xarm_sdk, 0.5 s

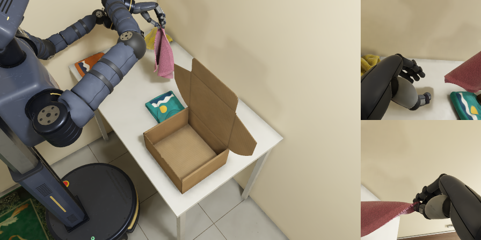R 612 86 1180, 28 -57 -77, 94 0 34, 0, tips 16 42 125, 23 53 126, 4 50 126, -13 47 122, -28 49 109. L 590 293 973, 1 -85 -53, -100 -1 -1, 35, tips 15 -22 124, 21 -71 125, 4 -72 125, -13 -72 122, -27 -74 109. Base. Camera 79 -804 1933, 34 48 -81, 81 -58 0
right.set_servo_cartesian([611.7, 85.9, 1180.2, 156.0, 32.8, 76.7])
right.set_gripper_position(0)
right.move_thumb(15.9, 41.6, 124.9)
right.move_index(23.4, 53.3, 126.4)
right.move_middle(3.6, 49.6, 126.5)
right.move_ring(-12.8, 46.6, 121.7)
right.move_little(-27.7, 49.1, 109.3)
left.set_servo_cartesian([590.1, 292.6, 972.5, -179.0, -58.0, -90.4])
left.set_gripper_position(311)
left.move_thumb(15.4, -21.6, 124.0)
left.move_index(21.2, -71.5, 125.4)
left.move_middle(4.0, -72.0, 125.3)
left.move_ring(-12.7, -72.3, 121.5)
left.move_little(-27.4, -74.0, 109.4)
base.move(0.0, 0.0, 0.0)

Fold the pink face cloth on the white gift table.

right.set_servo_cartesian([620.4, 90.4, 1179.8, 155.9, 31.4, 77.4])
right.move_thumb(17.4, 64.9, 115.0)
right.move_index(20.2, 38.7, 120.4)
right.move_middle(4.5, 42.1, 122.1)
right.move_ring(-12.8, 46.5, 121.7)
right.move_little(-27.6, 49.6, 109.3)
left.set_gripper_position(310)
left.move_thumb(15.2, -21.1, 124.1)
left.move_index(21.3, -71.4, 125.4)
left.move_middle(4.0, -72.1, 125.3)
left.move_ring(-13.0, -72.6, 121.4)
left.move_little(-27.3, -74.2, 109.4)
